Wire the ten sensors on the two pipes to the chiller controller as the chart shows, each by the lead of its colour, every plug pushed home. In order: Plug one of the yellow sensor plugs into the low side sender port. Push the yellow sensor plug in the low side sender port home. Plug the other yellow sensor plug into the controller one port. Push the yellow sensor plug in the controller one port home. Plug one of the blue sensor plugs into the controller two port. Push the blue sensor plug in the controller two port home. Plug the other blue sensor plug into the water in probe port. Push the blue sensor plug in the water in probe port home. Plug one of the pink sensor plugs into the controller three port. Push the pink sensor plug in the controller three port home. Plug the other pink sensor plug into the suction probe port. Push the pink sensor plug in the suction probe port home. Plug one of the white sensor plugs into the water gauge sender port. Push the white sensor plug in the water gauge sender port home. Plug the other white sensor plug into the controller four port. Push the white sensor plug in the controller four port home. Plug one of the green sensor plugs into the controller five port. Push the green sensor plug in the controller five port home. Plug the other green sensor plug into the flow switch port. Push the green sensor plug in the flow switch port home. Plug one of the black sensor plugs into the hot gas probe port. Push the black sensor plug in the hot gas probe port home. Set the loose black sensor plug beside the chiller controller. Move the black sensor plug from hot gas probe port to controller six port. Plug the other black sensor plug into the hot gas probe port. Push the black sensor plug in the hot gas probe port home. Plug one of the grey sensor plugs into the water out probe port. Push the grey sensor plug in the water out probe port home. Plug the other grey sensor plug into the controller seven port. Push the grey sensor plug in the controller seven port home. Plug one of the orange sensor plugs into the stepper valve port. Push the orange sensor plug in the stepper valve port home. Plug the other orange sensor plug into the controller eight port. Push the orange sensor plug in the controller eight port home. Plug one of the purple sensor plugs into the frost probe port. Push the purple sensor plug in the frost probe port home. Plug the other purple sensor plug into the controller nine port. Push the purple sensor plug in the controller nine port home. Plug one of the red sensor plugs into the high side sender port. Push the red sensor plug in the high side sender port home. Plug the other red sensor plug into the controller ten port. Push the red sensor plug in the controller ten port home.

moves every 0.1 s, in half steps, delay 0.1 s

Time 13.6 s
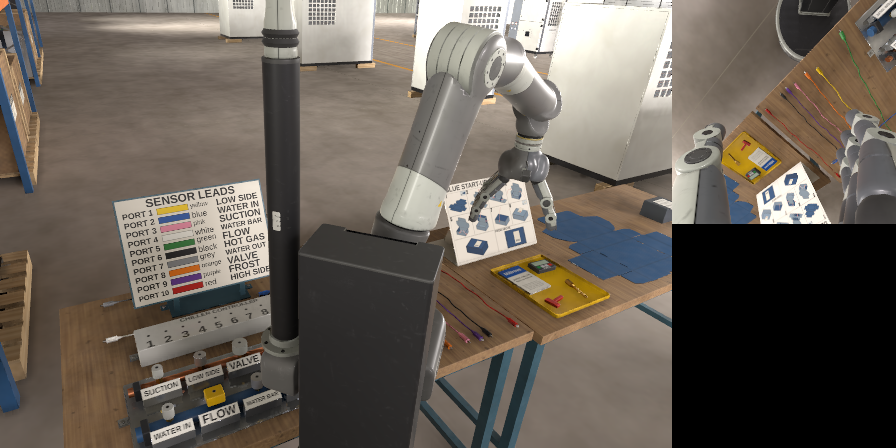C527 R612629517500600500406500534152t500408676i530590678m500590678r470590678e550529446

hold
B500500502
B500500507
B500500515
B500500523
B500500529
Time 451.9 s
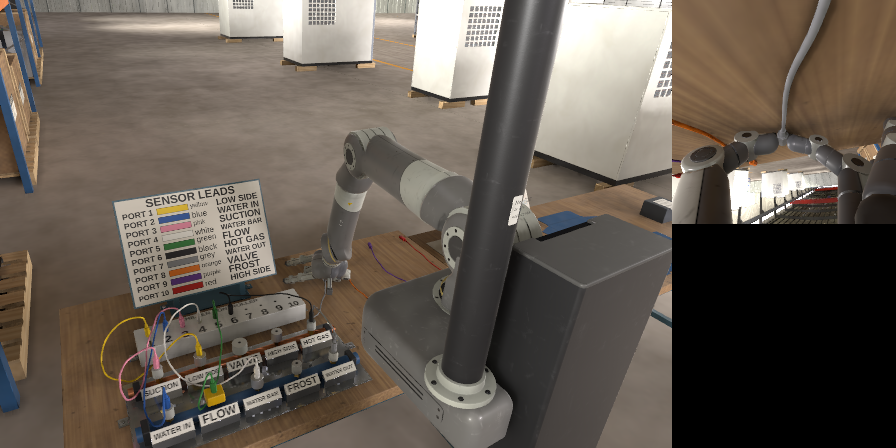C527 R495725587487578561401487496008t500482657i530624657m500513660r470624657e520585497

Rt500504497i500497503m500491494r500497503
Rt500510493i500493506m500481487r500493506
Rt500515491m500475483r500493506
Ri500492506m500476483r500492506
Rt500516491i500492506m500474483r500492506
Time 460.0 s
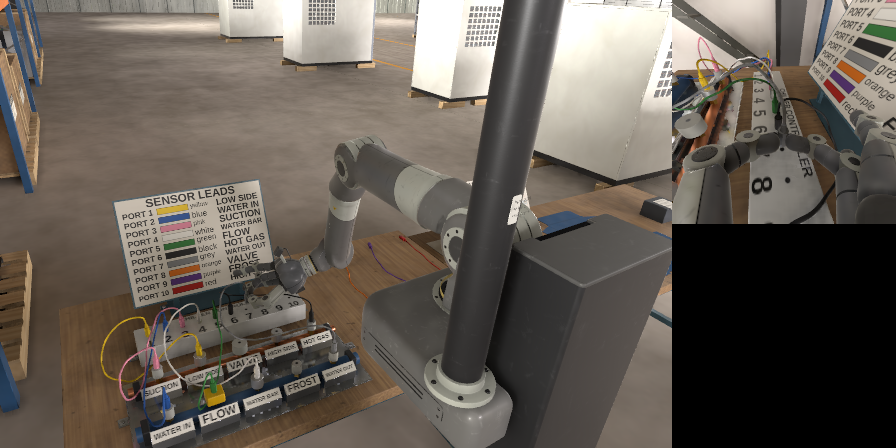C527 R443703525412540473471502596006t500483658i530595676m500512661r470595676e515590495

Rt500509495i500496502m500485491r500496502
Rt500509495i500499501r500498501
Ri500501500
Ri500502499r500502499
hold
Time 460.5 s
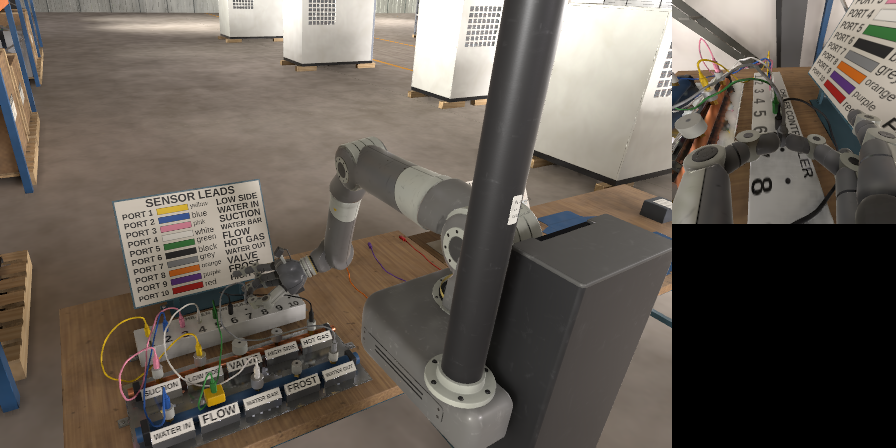C527 R443703525412539473471501596006t500483659i530593677m500512661r470593677e516591495

hold
R500502500
R500506500
R500512500498500500500
R498516498
R498514498
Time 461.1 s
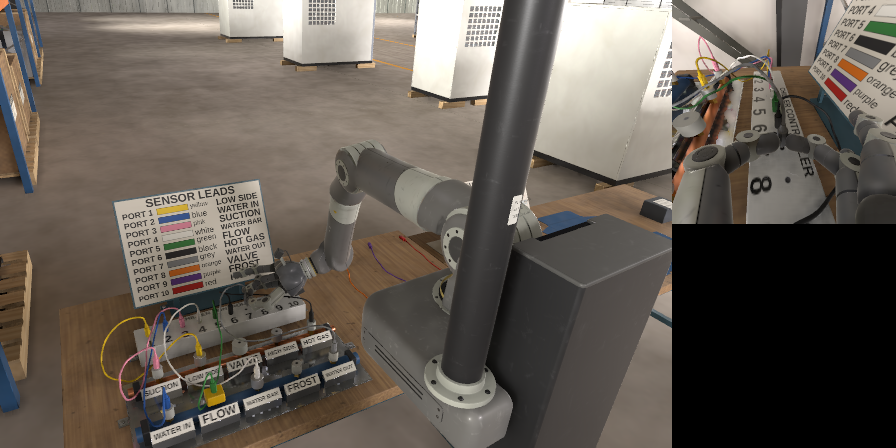C527 R443705525412539472471502596006t500483659i530594677m500512661r470594677e516593496

R498510500
R498510498
R500510498
R500510500
R502514500t500510494i500501500m500484490
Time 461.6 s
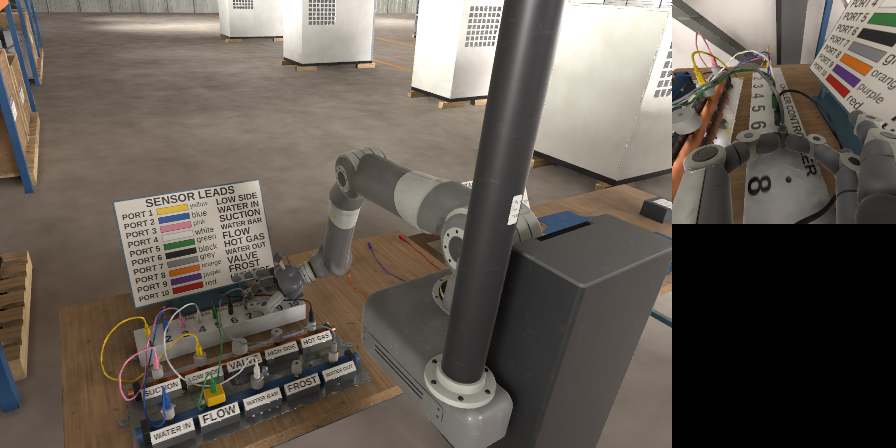C527 R442708525412539472471502596006t500483659i530594677m500512661r470594677e516596495

R502512500t500512493m500481488r500501499
R502512500t500513492m500479486
Rt500515491m500476484
Rt500517490m500474483
Rt500518488m500472480
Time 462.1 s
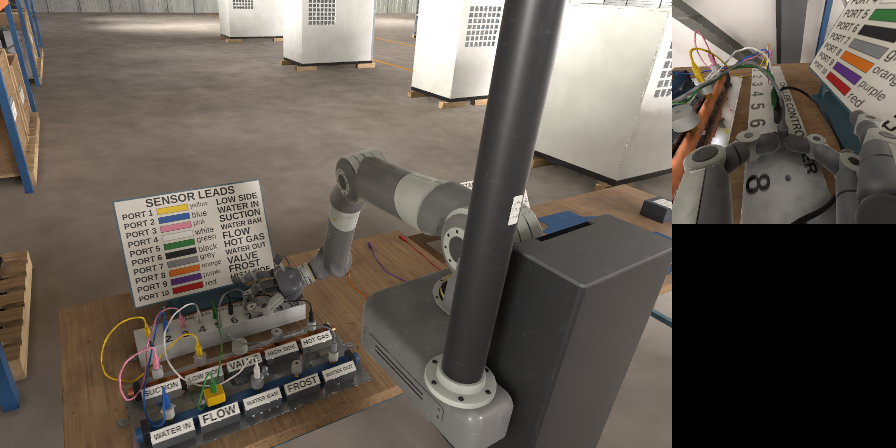C527 R442709525412539472471502596006t500483659i530595677m500512661r470594676e516598495

hold
Rt500519488m500472480
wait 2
Rt500516489i500504498m500475483r500504499
Rt500508494i500515492m500489491r500513493
Rt500498499i500522487m500503498r500523486
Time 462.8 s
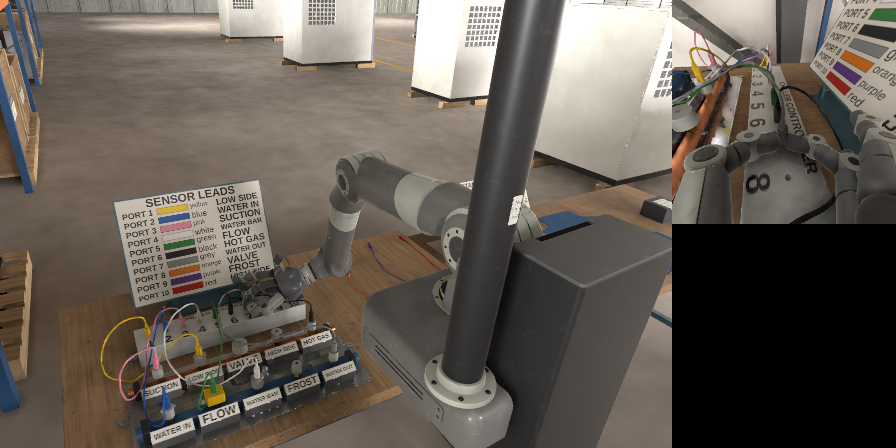C527 R442709525412539472471502596005t500483659i530595676m500511661r470596676e516598495

Rt500495500i500518488m500508499r500521486
Rt500495500i500515489m500509500r500517488
Rt500496500i500511491m500507501r500513490
Rm500502500r500511491
Rt500500499r500509492
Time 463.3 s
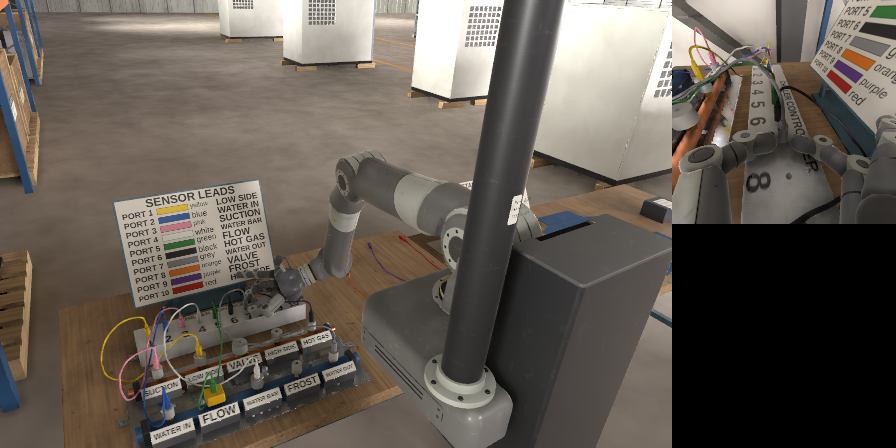C527 R442710525412539472471502596018t500479659i530621660m500520660r470622659e516598495

hold
Rr500503497
R500498498r500502498
R496496499502500498500r500501499
R491494497503500493500r500499501
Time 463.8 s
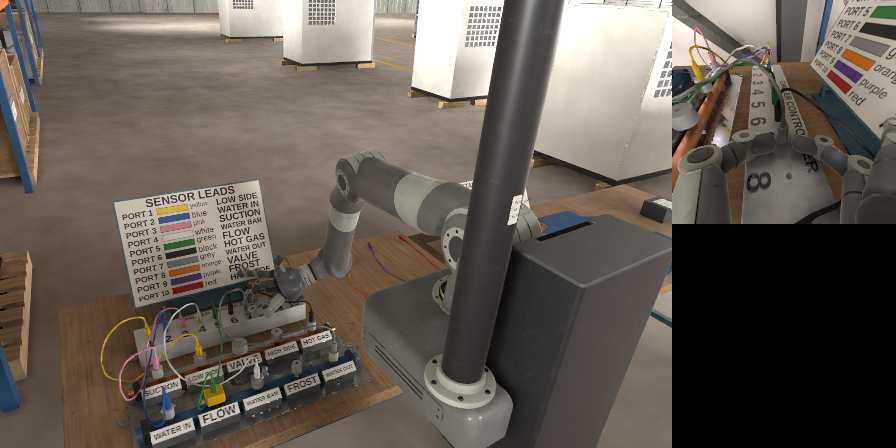C527 R442710525412539472471502596018t500478657i530624657m500520660r470629653e516597495

R489492496503500491500r500498502
R489490496501500494500r500498502
R491492495501500496500r500498502
R494494499501500496500r500498502
Rr500498501
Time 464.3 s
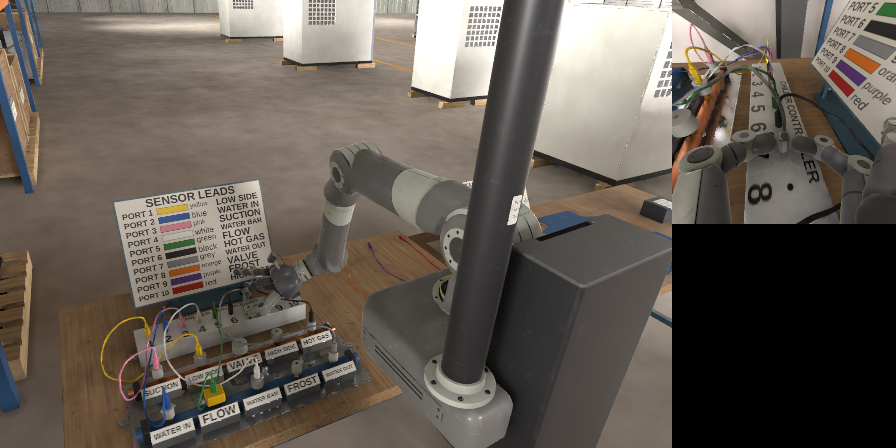C527 R440708524414544473471502596018t500478657i530624657m500520660r470627655e513592494

Rr500498501
hold
hold
Rr500501500
Rt500501500m500499500
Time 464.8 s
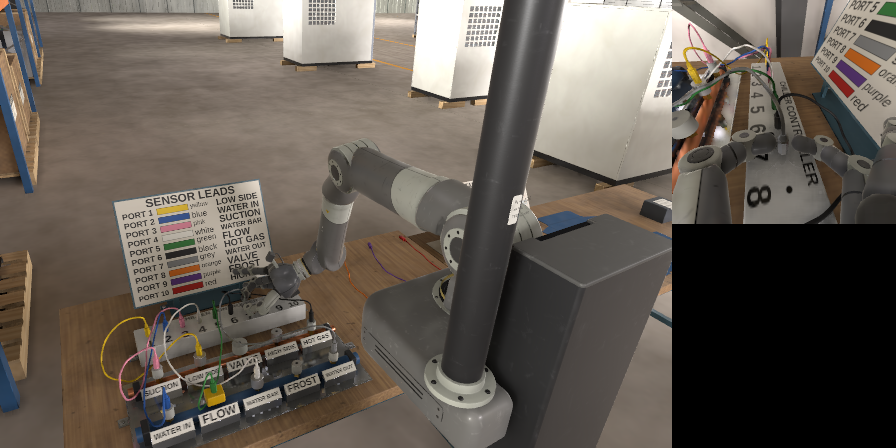C527 R439708524415545473471502596018t500478657i530624657m500520660r470624657e512592493

Rt500505500m500495500
hold
Rm500495500
Rt500499500m500499500
Rt500505497i500496503m500489494r500498502
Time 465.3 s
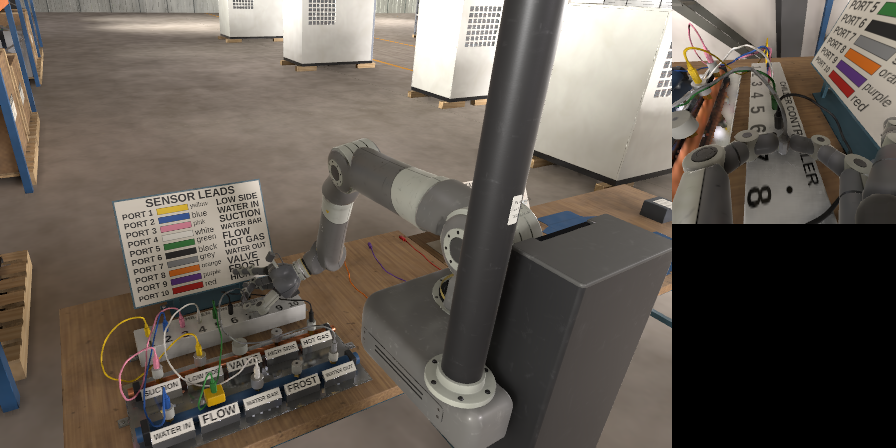C527 R439708524415545473471502596011t500482658i530624657m500516660r470625657e512592493

Rt500511493i500493506m500480487r500494505
Rt500515490i500493506m500475483r500491508
Ri500492506m500477485r500492507
R502502500t500516492i500492506m500476486r500492506e496506499
R502506500t500515492i500492506r500492506e493510497
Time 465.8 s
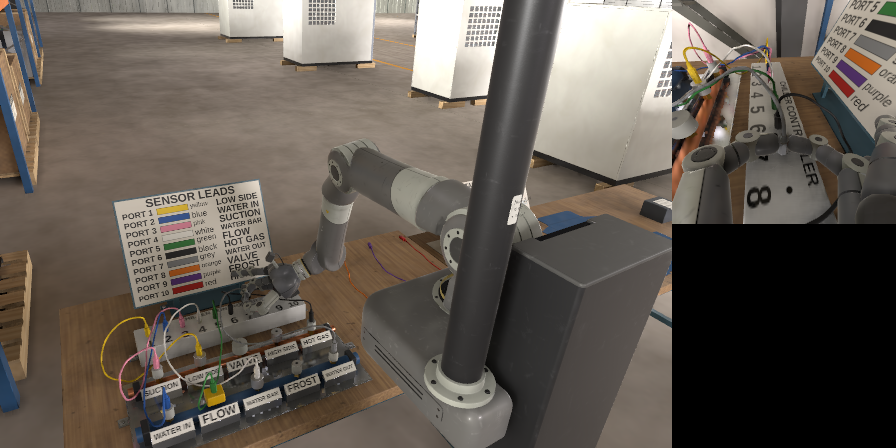C527 R439708524415545473471502596007t500483656i530617663m500513658r470617664e512592493

R502510500i500492505r500494504
R504518499i500492505m500476485r500498501
R504522499i500492505
R502522500t500515492i500492505m500475485r500502499
R502516500
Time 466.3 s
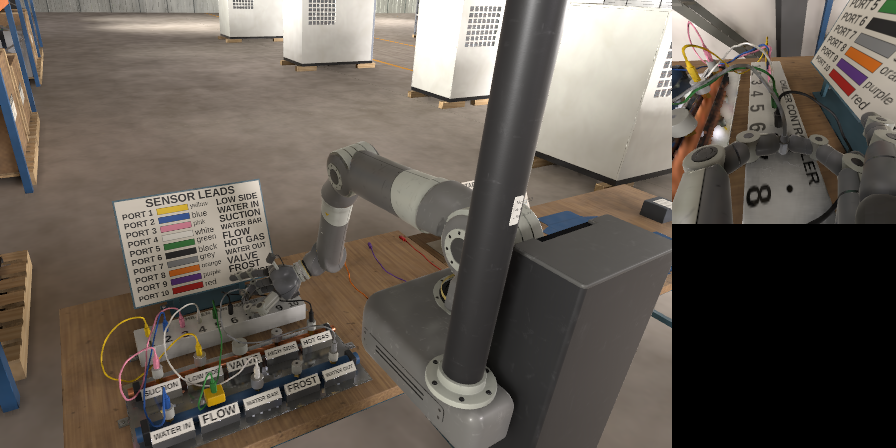C527 R439709524415545473471502596007t500484656i530605671m500514659r470604673e511594493

hold
hold
hold
R502508500
R502502500
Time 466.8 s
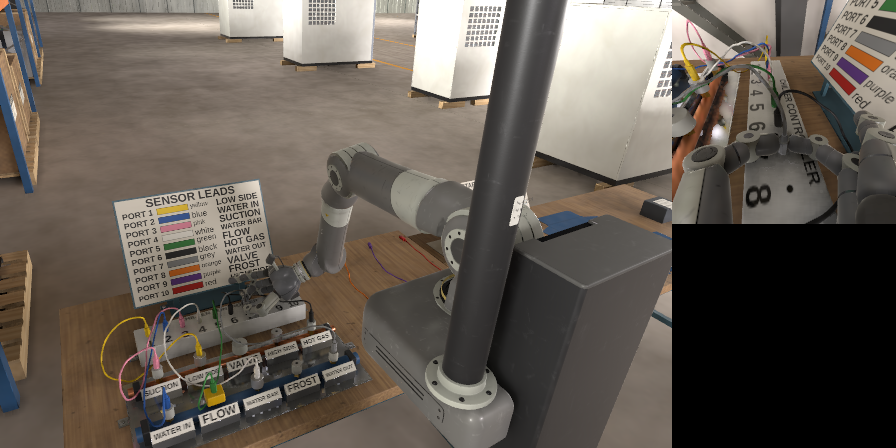C527 R439709524415545474471502596007t500484656i530599675m500514659r470607671e511594493

R502498500
R502496500
hold
hold
R502496502
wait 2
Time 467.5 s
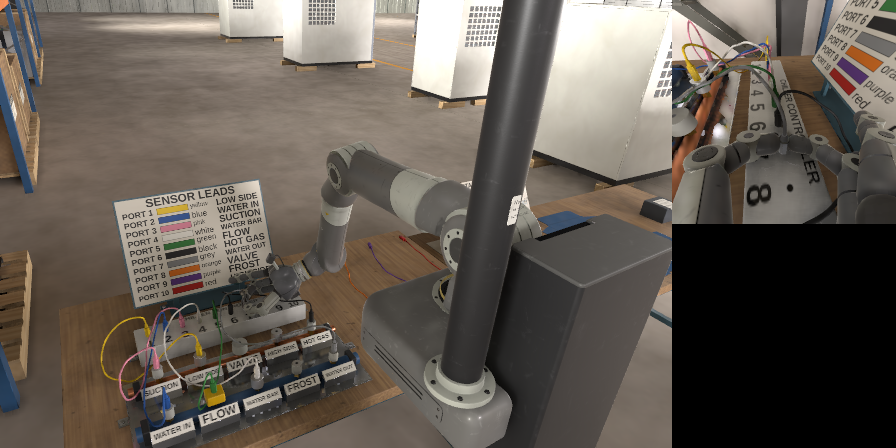C527 R440709524415545473471502596007t500484657i530599675m500514659r470607671e511593493

R500496500
hold
R500494500
hold
R502492500
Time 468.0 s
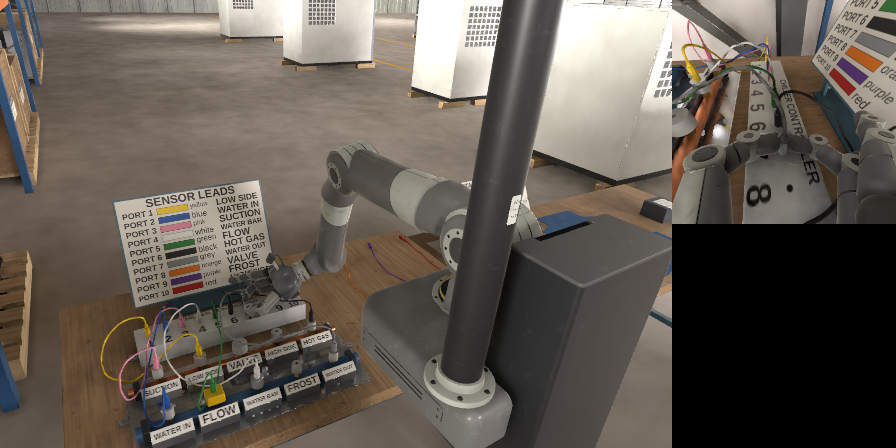C527 R439709524415545473471502596007t500484657i530599675m500514660r470607671e511593493

Rt500516491m500474483
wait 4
R502494500
hold
hold
hold
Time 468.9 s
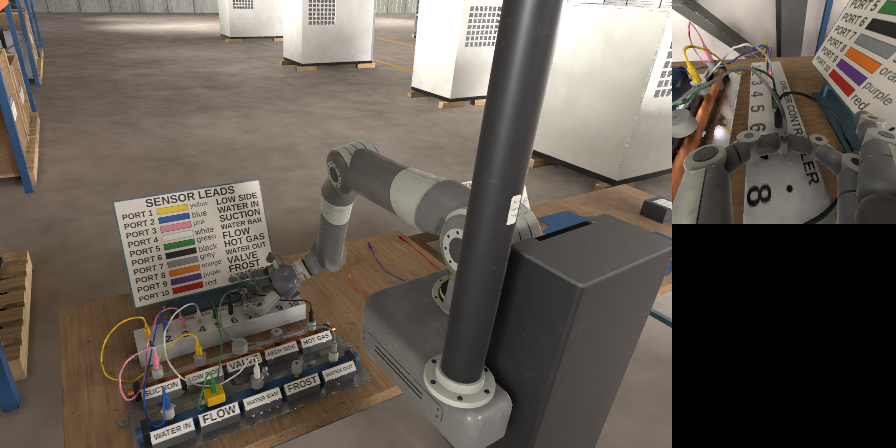C527 R440708524415545473471502596007t500484657i530599675m500514660r470607671e511592493

R500490500
R502484500
R502482500
R502490500
R500496500
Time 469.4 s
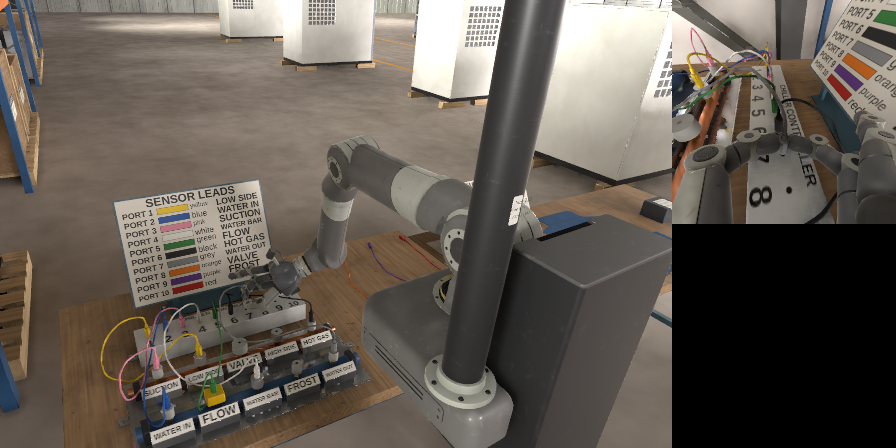C527 R440705524415545474471502596007t500484657i530599675m500514660r470607671e511590493

hold
hold
hold
hold
hold
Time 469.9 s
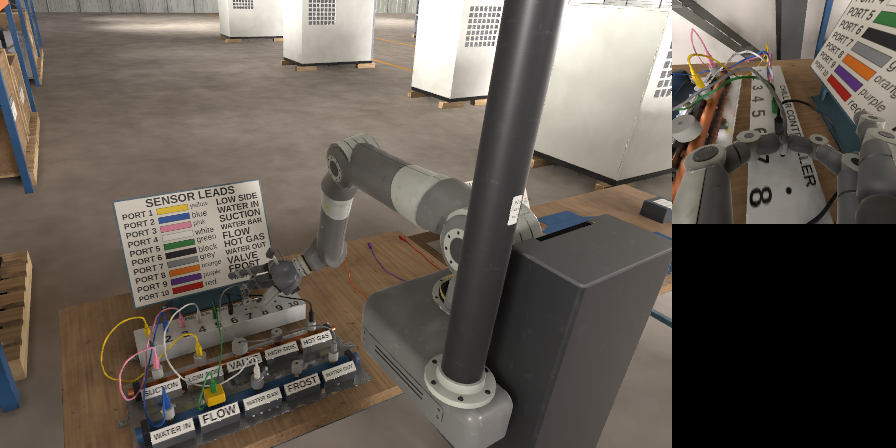C527 R440705524415545473471502596007t500484657i530599675m500514660r470607671e511589493

R502502500
R502504500
hold
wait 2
R500502500
R500508500
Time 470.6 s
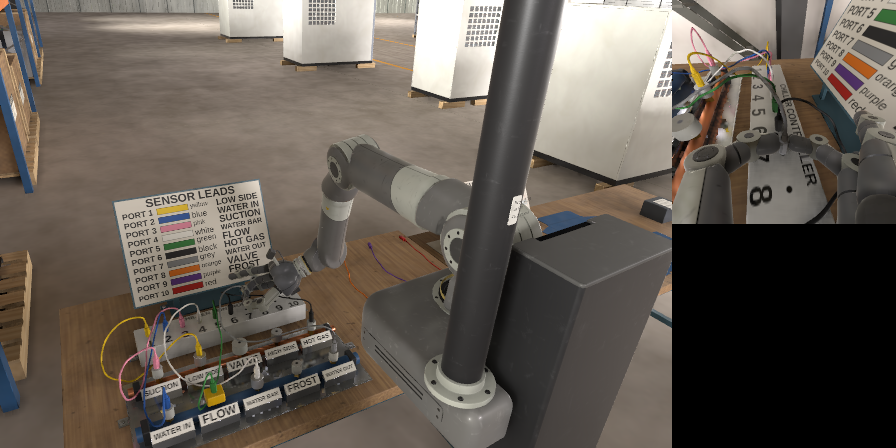C527 R440705524415545473471502596007t500484657i530599675m500514660r470607671e511590493

R500512500
R500514500
R500518500
R502520500
R502522498
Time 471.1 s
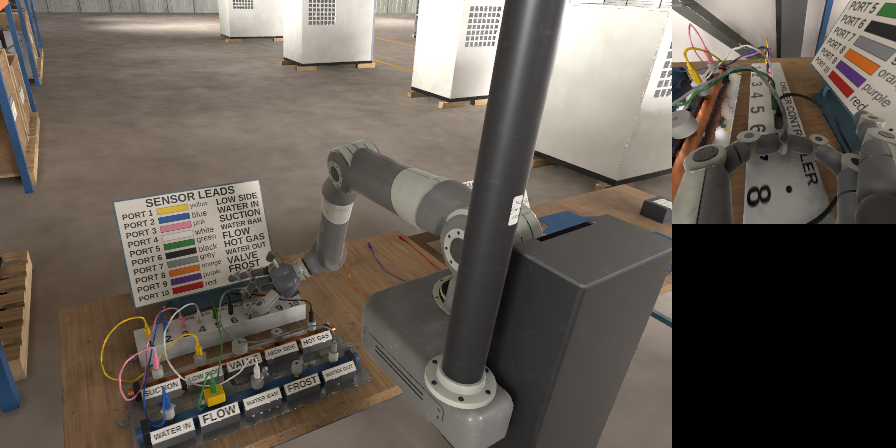C527 R439708524415545473471502596007t500484657i530599675m500514660r470607671e512593493

R502522498
hold
R502514500
hold
hold
R502508500
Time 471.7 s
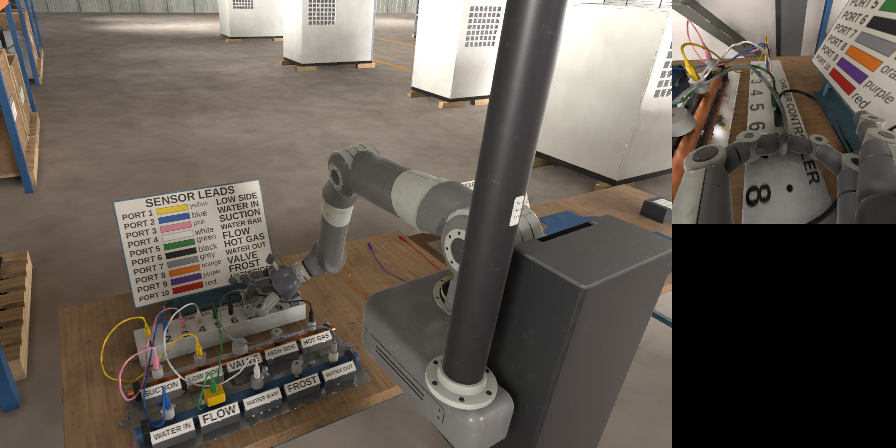C527 R439709524415545474471502596007t500484657i530599675m500514659r470607671e512594493

R502502500
R502498500
R502496500
hold
R500496500
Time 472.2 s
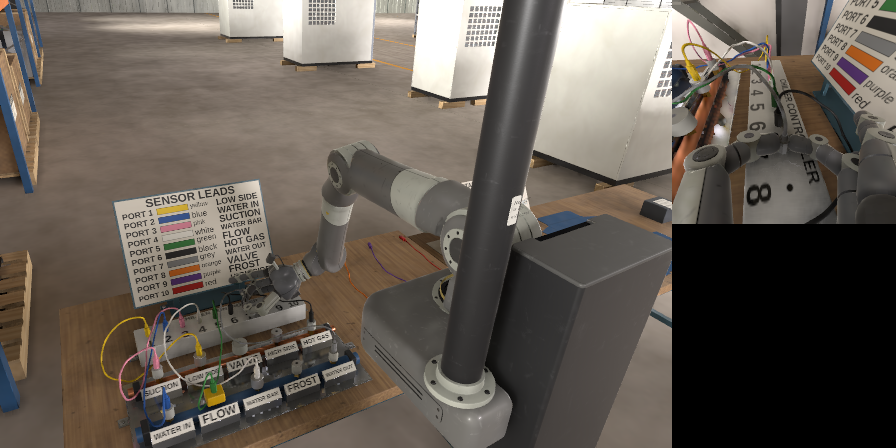C527 R440709524415546473471502596007t500484657i530599675m500514660r470607671e512593493

hold
hold
Rt500514492i500502498m500476485r500503498
Rt500505496i500512493m500489492r500505496
Rt500494500i500520487m500504499r500513490
Rt500491501i500521485m500509500
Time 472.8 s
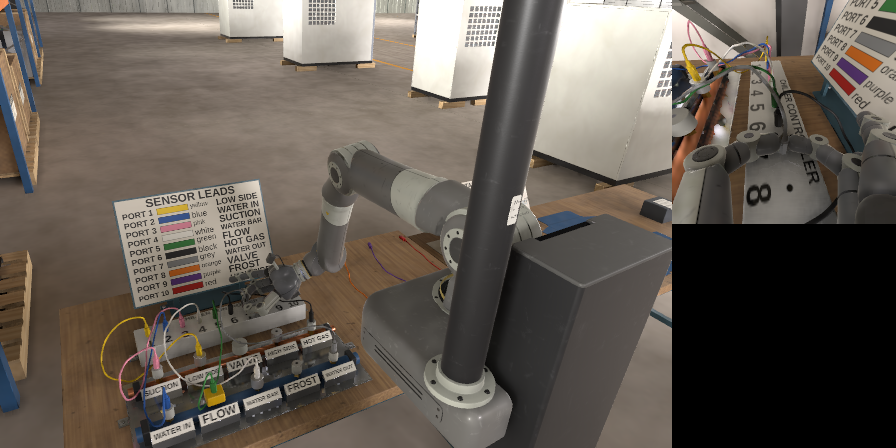C527 R440709524415545473471502596008t500483657i530606671m500514660r470608670e512593493

Rt500490501i500515488m500510501r500512491
Rm500508501r500507494
Rt500497500m500503500r500505496
Rr500506494
R504498499t500501500m500499500r500506495
